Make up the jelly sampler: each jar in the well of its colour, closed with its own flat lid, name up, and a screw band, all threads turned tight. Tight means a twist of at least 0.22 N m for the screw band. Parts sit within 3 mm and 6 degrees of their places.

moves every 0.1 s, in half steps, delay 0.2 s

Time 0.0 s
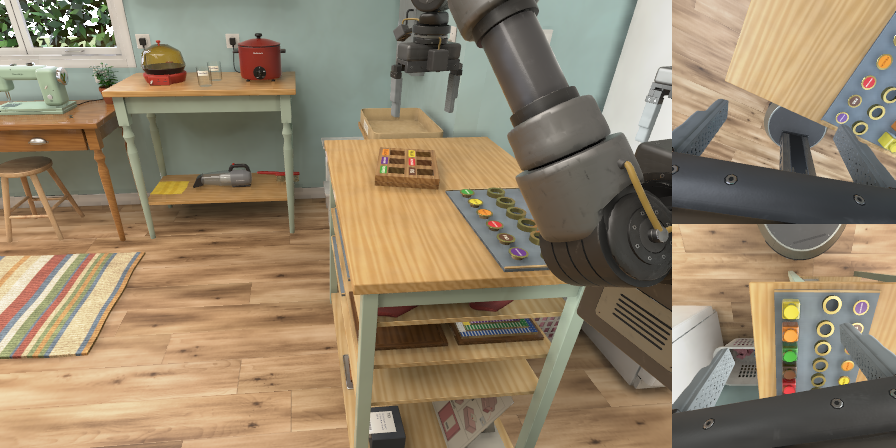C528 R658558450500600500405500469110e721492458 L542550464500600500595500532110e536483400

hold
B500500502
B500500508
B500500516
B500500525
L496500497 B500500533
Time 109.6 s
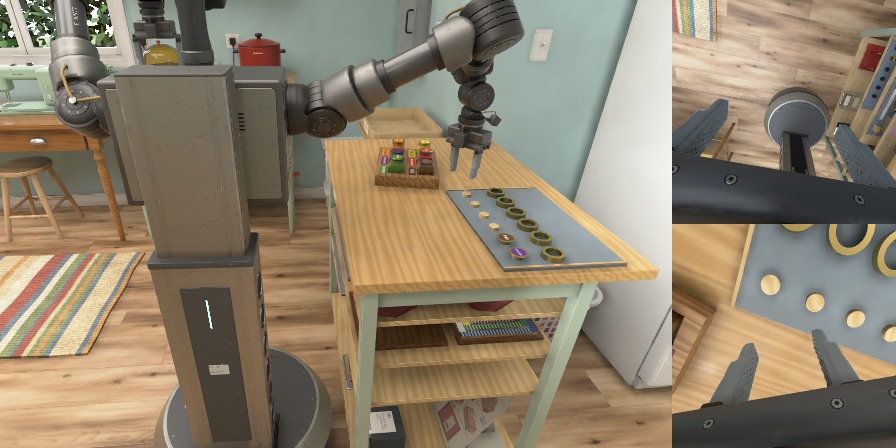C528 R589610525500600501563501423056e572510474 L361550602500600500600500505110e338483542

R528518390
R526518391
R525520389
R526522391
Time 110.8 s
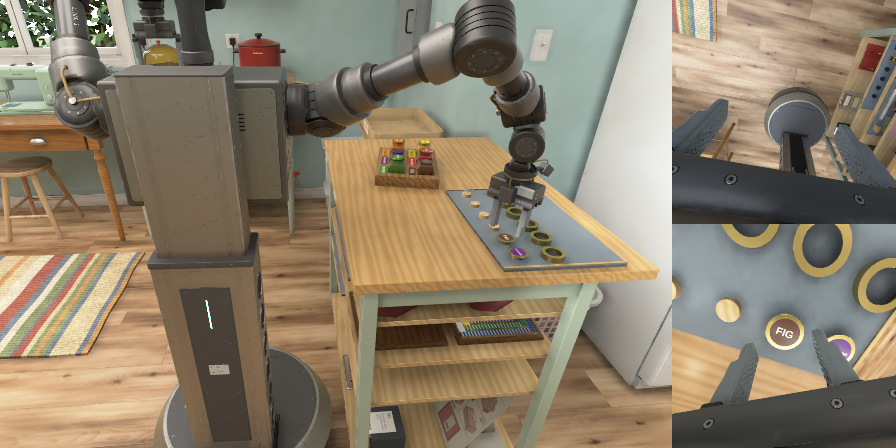C528 R602622471500600500563500423056e560513444 L361550602500600500600500505110e338483542

hold
R504516503
R506530504
R504532504
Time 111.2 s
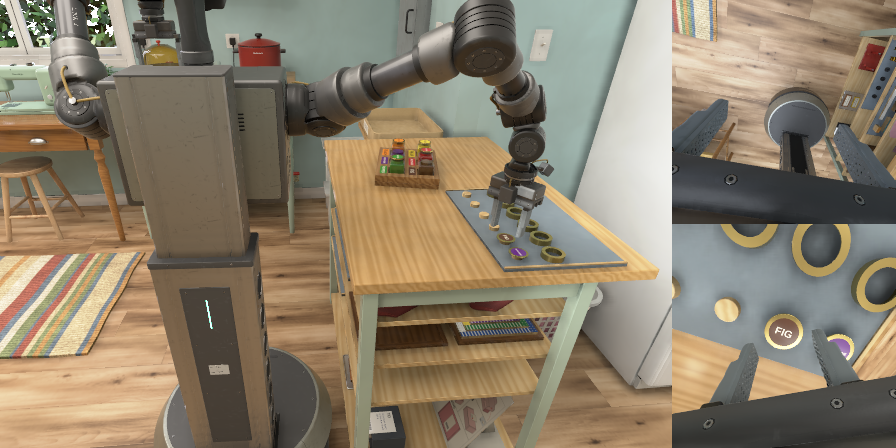C528 R602622471500600500563500423056e560513444 L361550602500600500600500505110e338483542

R504522503
hold
R500502500
R497500499
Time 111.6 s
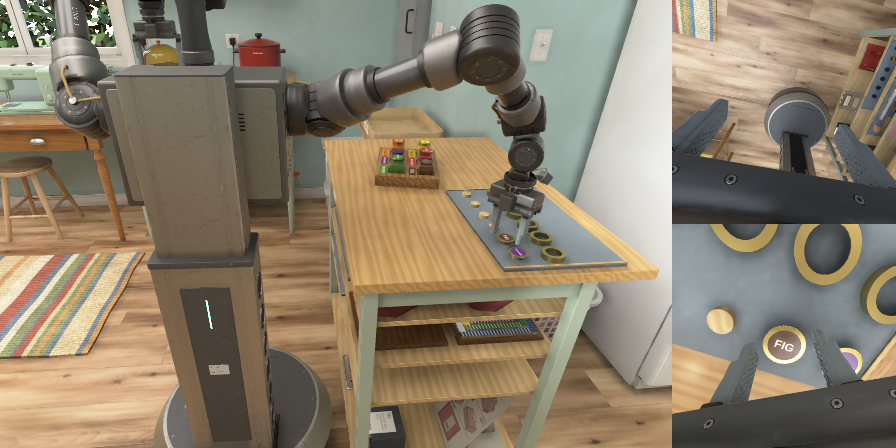C528 R603628471500600500563500423056e563516445 L361550602500600500600500505110e338483542

R497500499500500500484
R500500500
hold
hold
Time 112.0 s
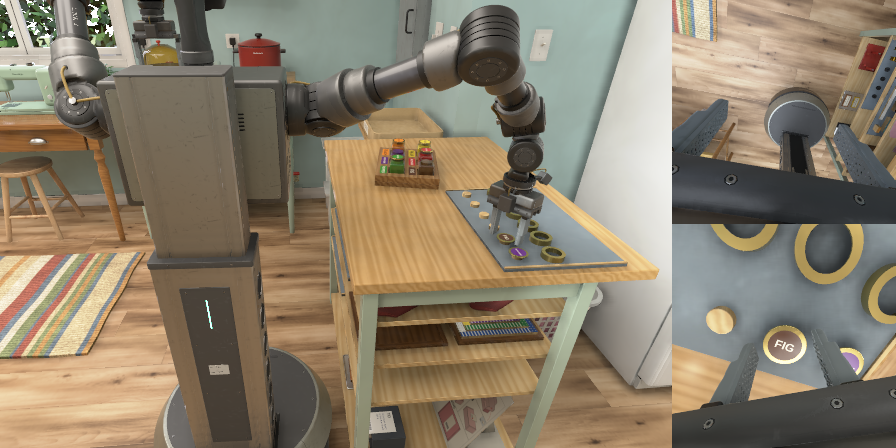C528 R602628471500600500563500423051e563517445 L361550602500600500600500505110e338483542

R497486504
R496460509
R489444532500502500500
R476448568500504500500
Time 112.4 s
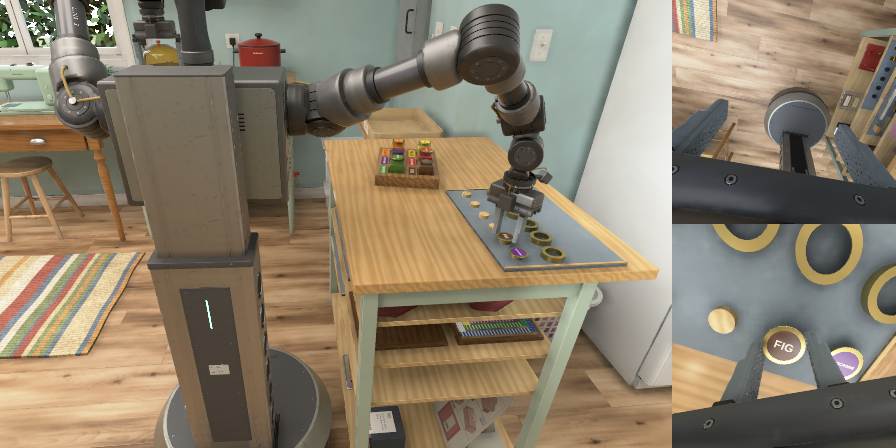C528 R602626472500600500563500423043e563516445 L361550602500600500600500505110e338483542

R466460597500504500500
R465470609500504500500
R463474610500504500500
R461478611500504500500
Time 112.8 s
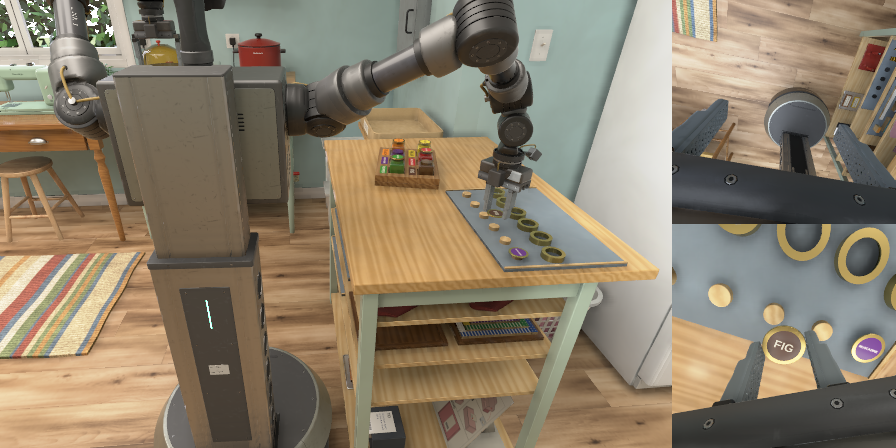C528 R598617486500600500562500421043e562510449 L361550602500600500600500506110e338483542

R461480611500504500500e528502556
R461482611501504502500e530508561
R462482613501504502500e530510565
R462484613
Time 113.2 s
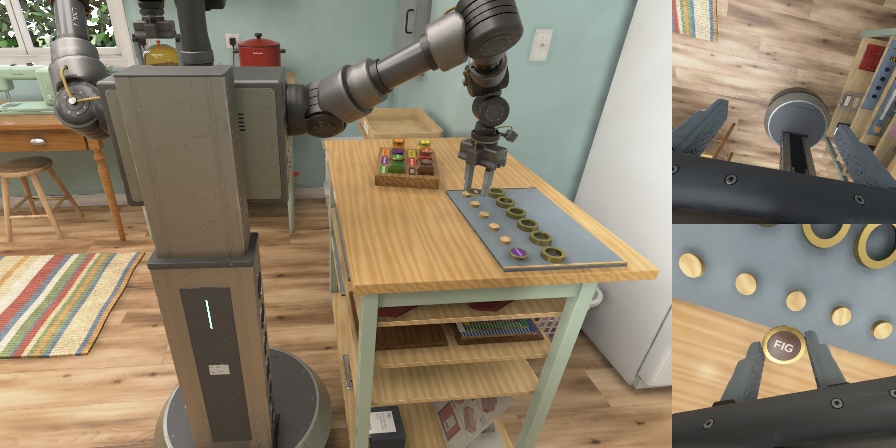C528 R590612508501600500559499420043e566508460 L361550602500600500600500505110e338483542

R462486613500504500500
R461486611500504500500
R462488613500504500500
R462490613500504500500
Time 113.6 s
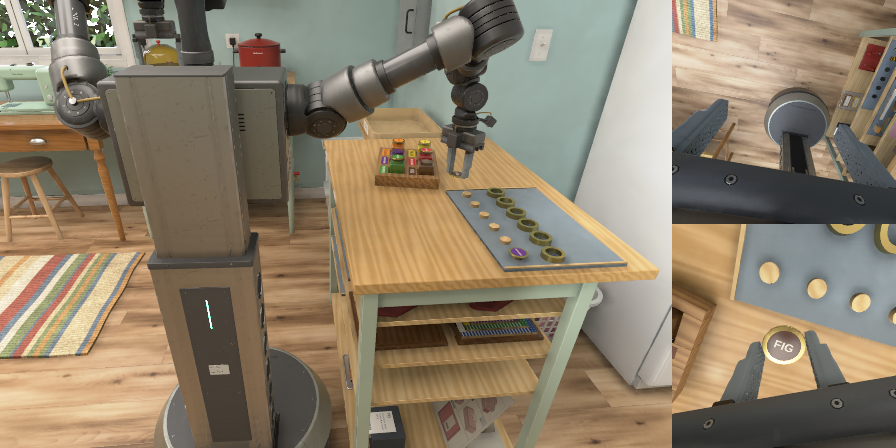C528 R583609530500600499557499418043e572510474 L361550602500600500600500505110e338483542

R462494613503504501500
R463496614503504501500
R466502602502504499500
R471512581
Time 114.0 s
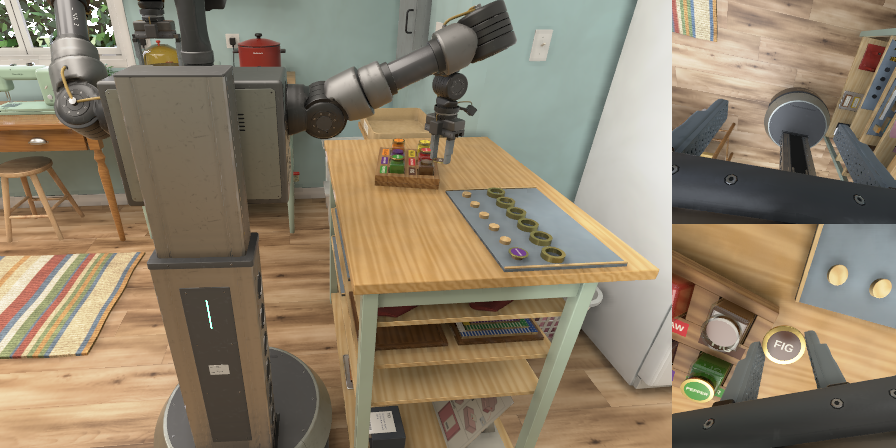C528 R576607552500600500555500416043e577515492 L361550602500600500600500506110e338483542

R480514550
R491508522
hold
hold
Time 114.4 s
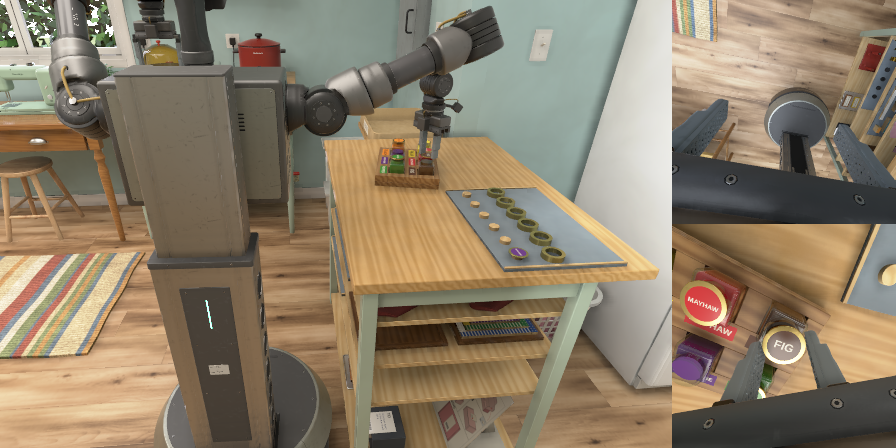C528 R571610566501600499553499415043e577518508 L361551603500600500600500505110e338483542

R500498500501500502500
hold
hold
R499506498
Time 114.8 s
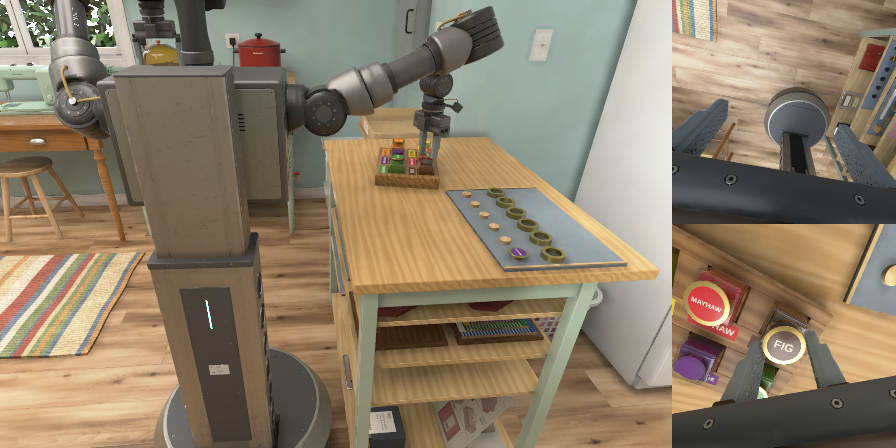C528 R571609566500600500553500416043e577518509 L361550602500600500600500505110e339483542

R499512498
R499514498
R500512500
hold
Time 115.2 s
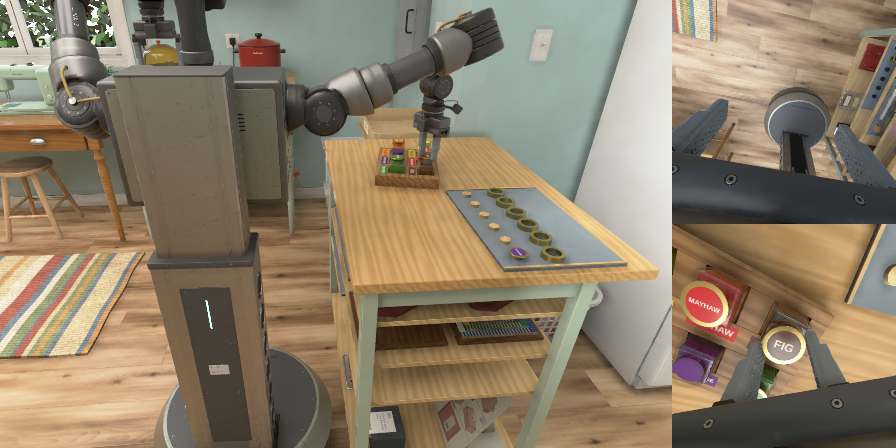C528 R571611566500600500553500415043e577519509 L361550602500600500600500505110e338483542

hold
R499500498
hold
hold
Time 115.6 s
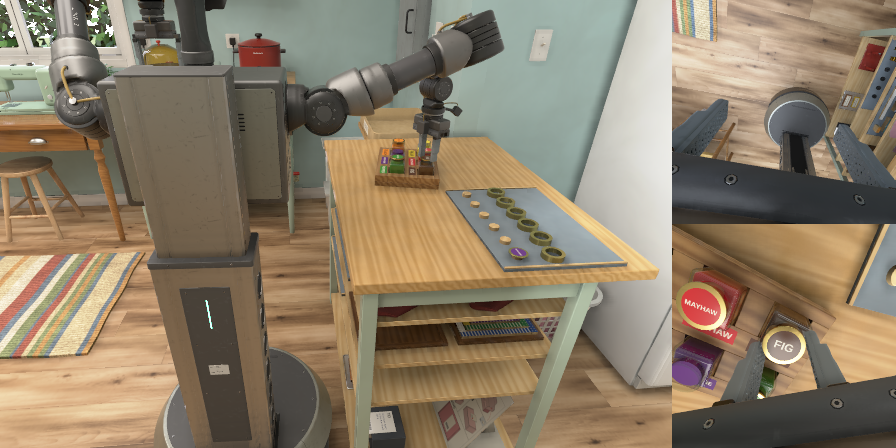C528 R571612566500600500553500415043e578520509 L361550602500600500600500505110e338483542

hold
R500500500500500500514
hold
hold
hold
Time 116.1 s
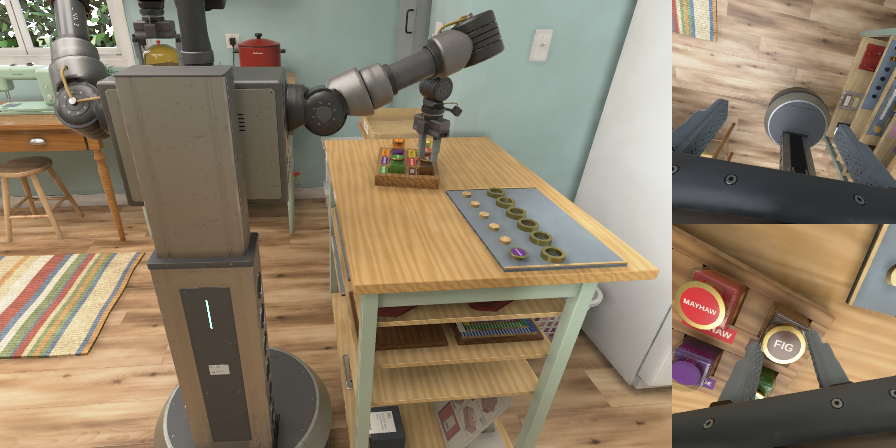C528 R571612566500600500553500415053e578520509 L361550602500600500600500505110e338483542

R500482496
R502454486
R511442459e483446453
R523456421e485450420
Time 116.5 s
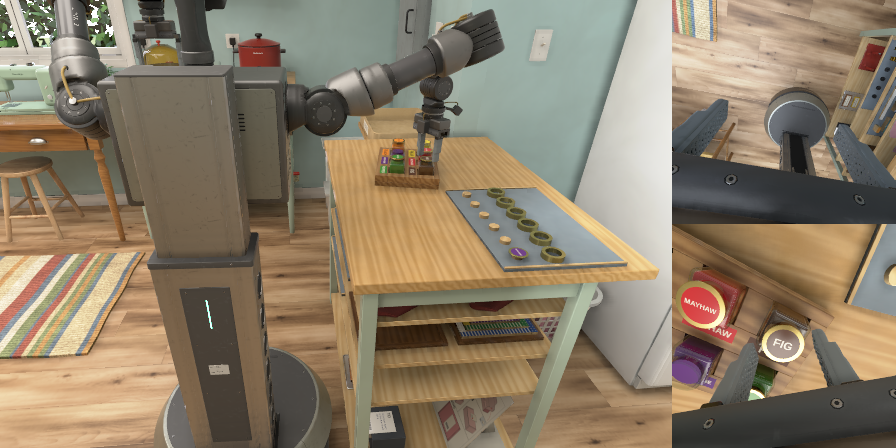C528 R571610565500600500553500415057e578520509 L361550602500600500600500505110e338483542

R531482391e493470396
R533500378e494486389
R536510379
R535514382
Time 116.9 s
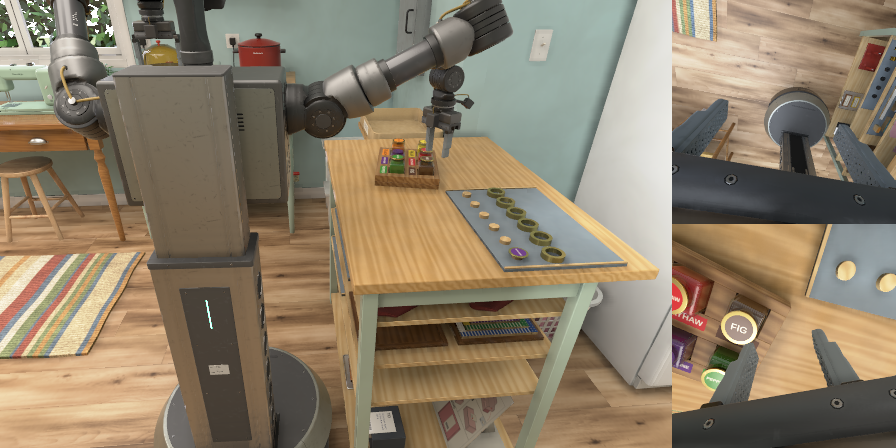C528 R575603550500600500553500416057e575512495 L361551602500600500600500506110e338483542

R533514381e477494400
R533516381e474500403
R534518380e471500410
R536520379
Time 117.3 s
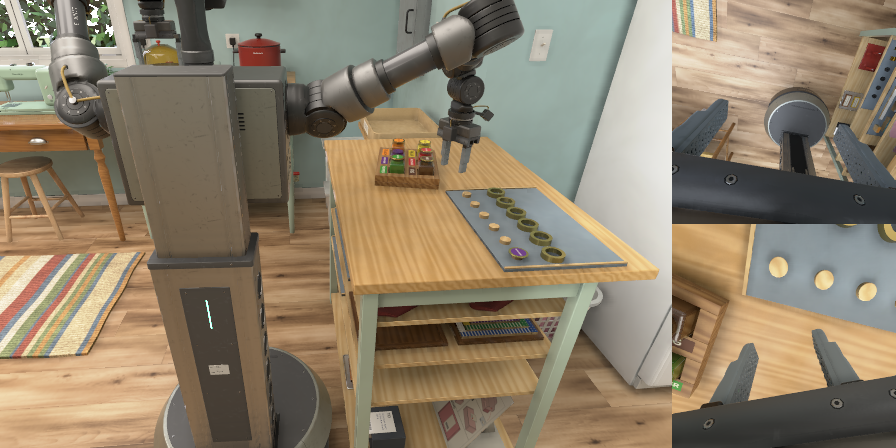C528 R582606527500600501554501416057e572509474 L361551602500600500600500505110e338483542

R535520382
R533522383
R533522383
R534522385
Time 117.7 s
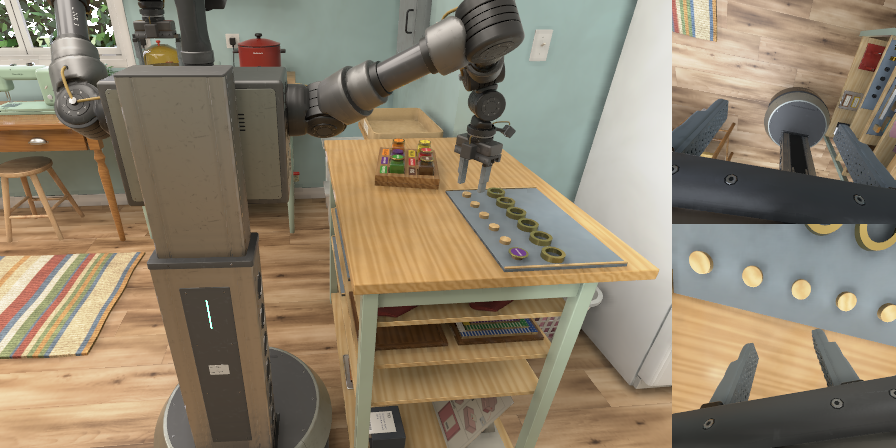C528 R589610503500600500553501415057e566509456 L361550602500600500600500505110e338483542

R534524385
R534526385e474504457
R533526383
R533528383
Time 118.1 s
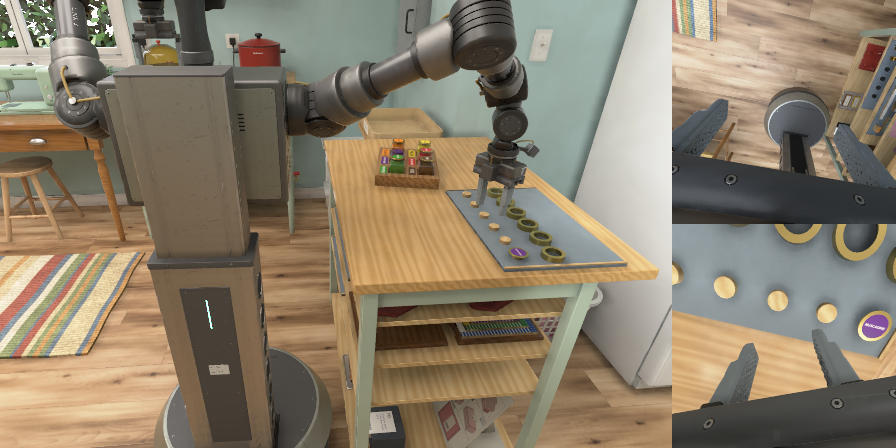C528 R595615480500600500554501416057e559510445 L361550602500600500600500505110e338483542

R529528396
R524526417
R515518450
R508508476
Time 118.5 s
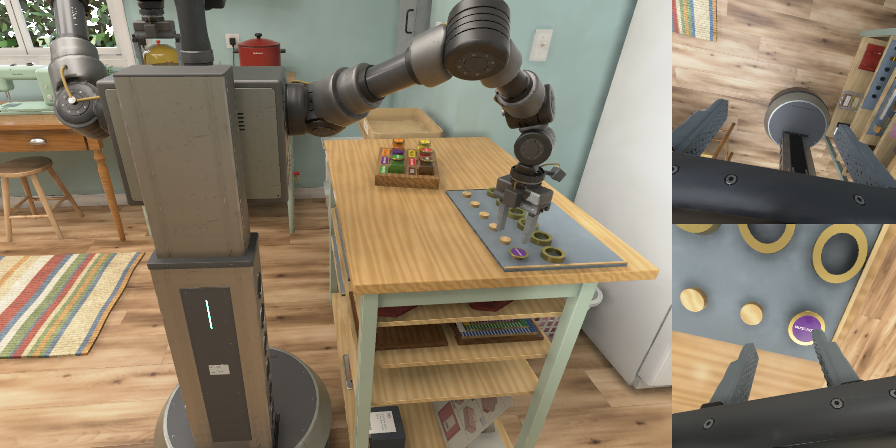C528 R601621459500600500553501416057e556513437 L361550602500600500600500506110e338483542

hold
hold
hold
R504508504
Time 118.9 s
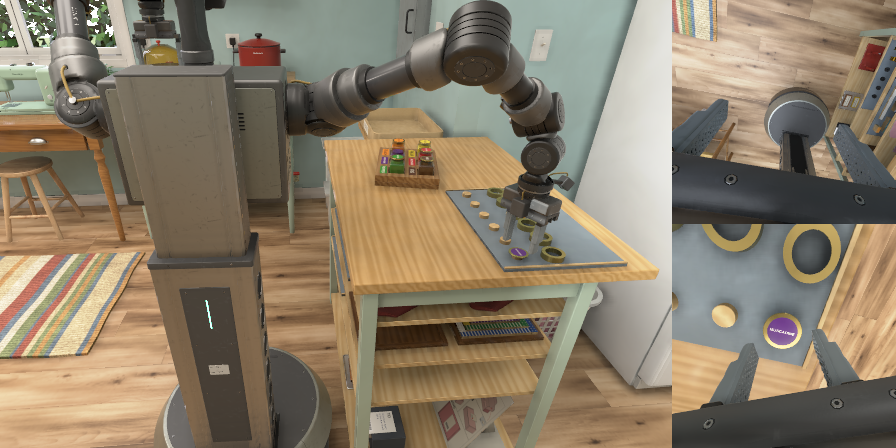C528 R603622454500600500554500416057e555515436 L361550602500600500600500506110e338483542

R508516507
R508522507
R504520503
R500518500
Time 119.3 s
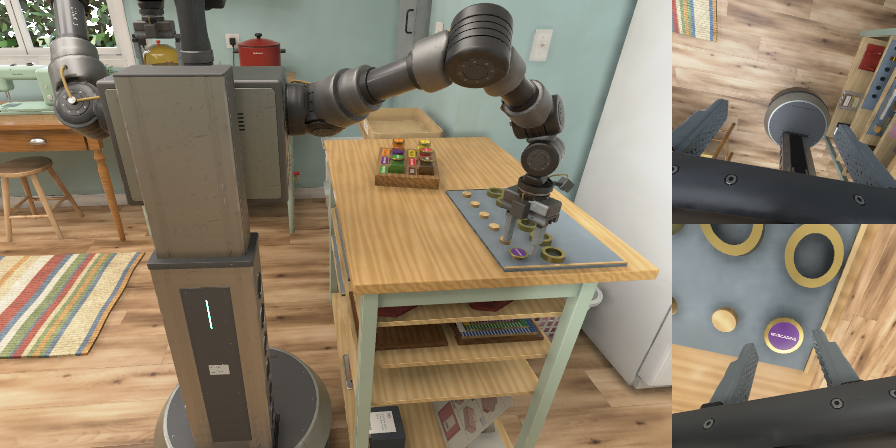C528 R604624455500600500553500415057e556516436 L361550602500600500600500505110e338483542

R497516499
R498510501
R500504500
hold
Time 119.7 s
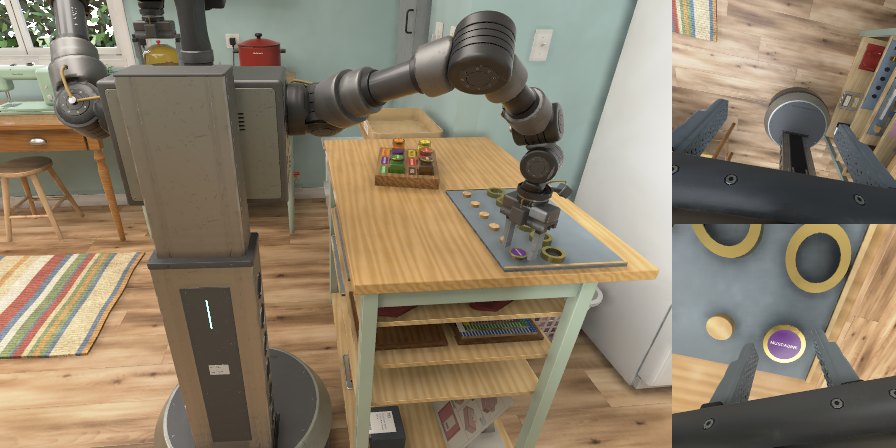C528 R604628455500600500553500415057e558519436 L361550602500600500600500505110e338483542

R500500500500500500484
hold
hold
hold
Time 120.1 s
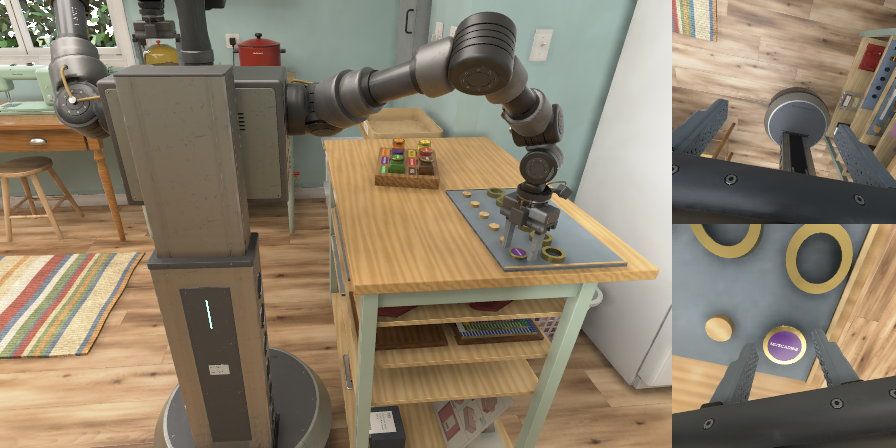C528 R604628455500600500553500415057e558519436 L361550602500600500600500505110e338483542

R498496501
R495478512
R488458530
R477450561500502500500e490468512
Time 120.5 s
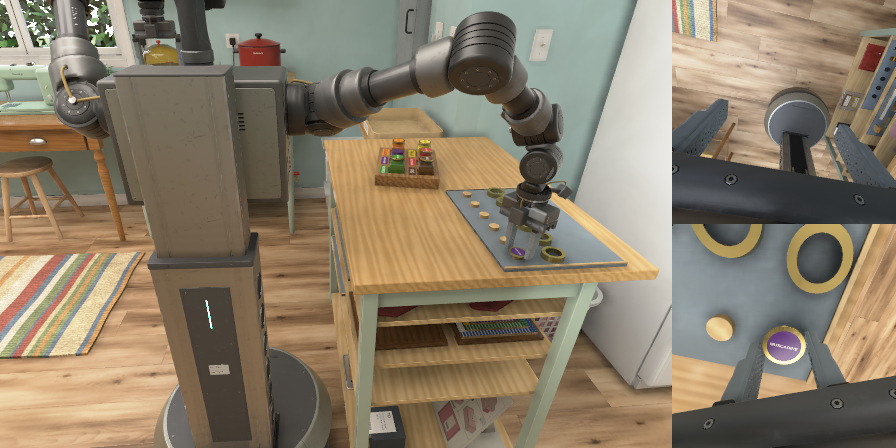C528 R604628455500600500553500415042e558519436 L361550602500600500600500505110e338483542

R465456587500504500500
R459464601500504500500
R458470604500504500500
R459476605500504500500
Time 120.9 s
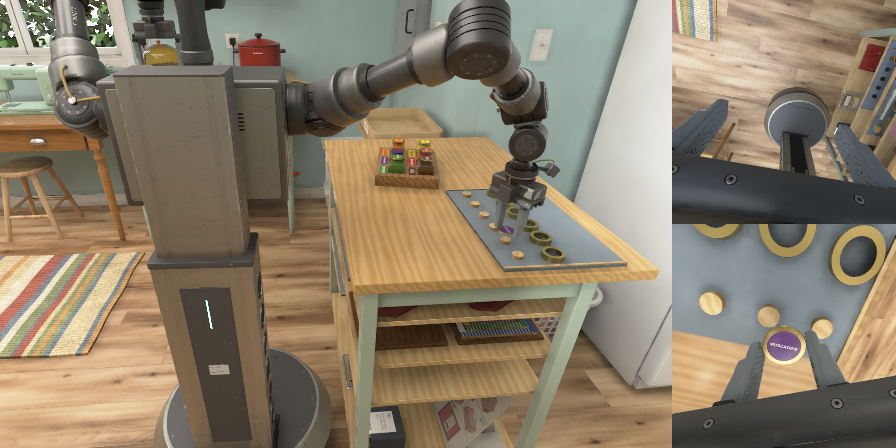C528 R599619468500600500552500415042e557513439 L361550602500600500600500505110e338483542

R459478605500506500500
R458480608
R458480608501504502500
R458482608501504502500
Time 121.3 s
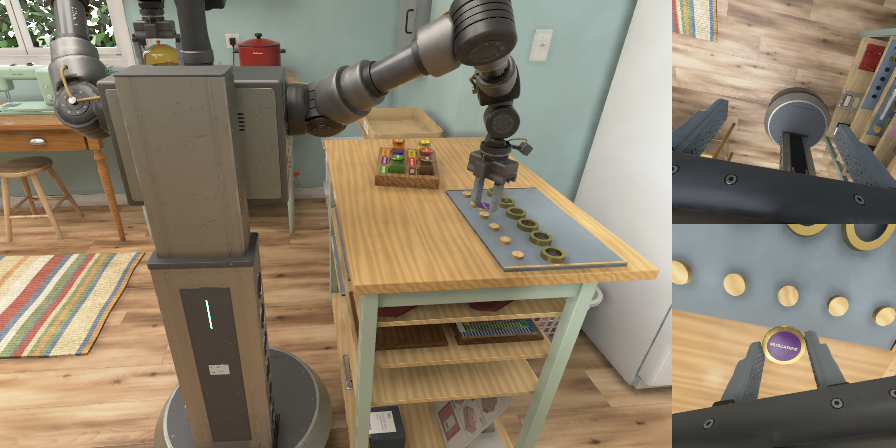C528 R591614489501600499549499413042e560509446 L361550602500600500600500505110e338483542

R458484608501504502500
R458484608500504500500e536510567
R456486609502504499500e536514572
R456486609502506499500
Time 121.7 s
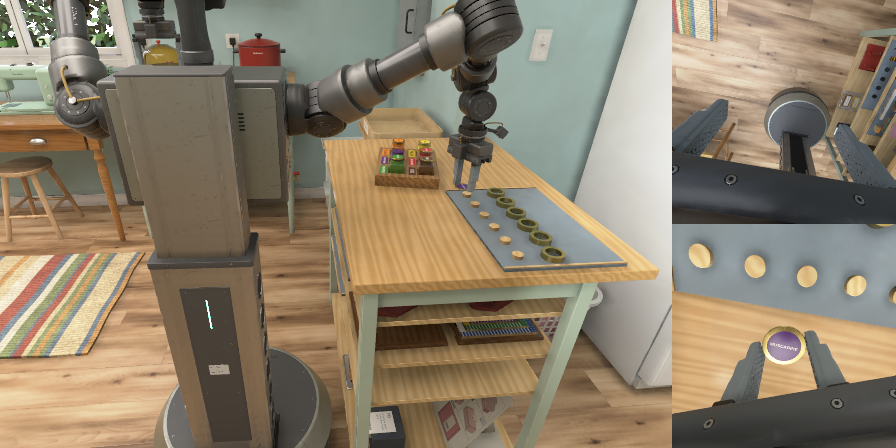C528 R583610510500600499547499412042e565507459 L361550602500600500600500505110e338483542

R457488606
R458488608501504502500
R458490608501504502500
R456492609501506502500
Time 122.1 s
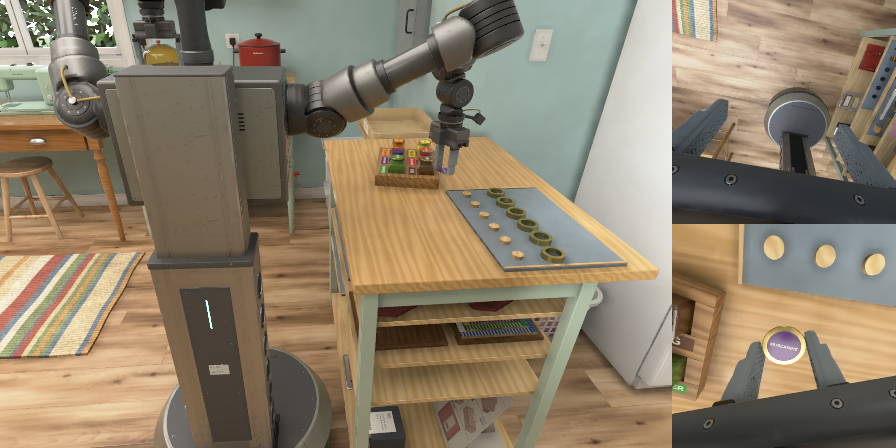C528 R574607531501600500544499410042e572510474 L361550602500600500600500505110e338483542

R458492608
R457492611500504500500e501512611
R457494611502504499500e485494614
R455496612502504499500
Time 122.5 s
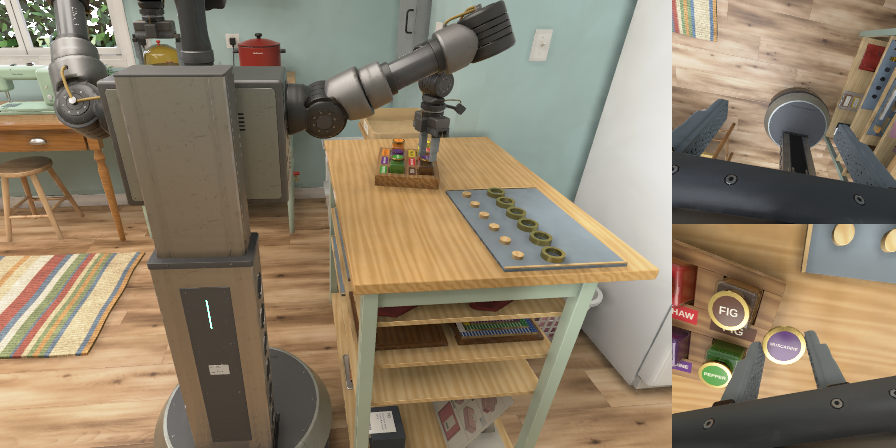C528 R566606553500600499541499409042e577515494 L361550602500600500600500506110e338483542

R457498611502504499500
R457504611503504501500
R457510606503504501500
R465518587
